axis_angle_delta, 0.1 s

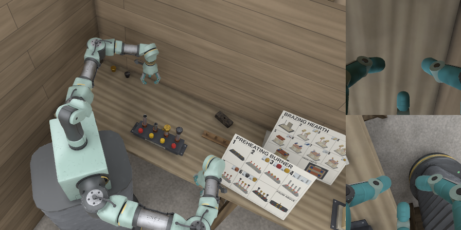R 515 -219 991, -1 0 -100, -100 1 1, 36, tips 0 -26 146, 23 13 146, -23 13 147. L 481 502 1001, 4 3 -100, 23 97 4, 53, tips 0 34 147, 30 -17 147, -30 -17 146. Base. Camera 97 -568 2232, 28 51 -81, 93 -35 10

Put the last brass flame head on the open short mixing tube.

right position: 0.0 0.0 0.0; rotation: 0.92 0.37 0.11 0.1; gripper: 3.6; thumb: 0.0 0.0 0.0; index: 0.0 0.0 0.0; middle: 0.0 0.0 0.0
left position: -2.5 6.4 -1.3; rotation: 0.05 -0.05 1.00 6.0; gripper: 5.3; thumb: 0.0 0.0 0.0; index: 0.0 0.0 0.0; middle: 0.0 0.0 0.0
base: 0.0 0.0 0.0
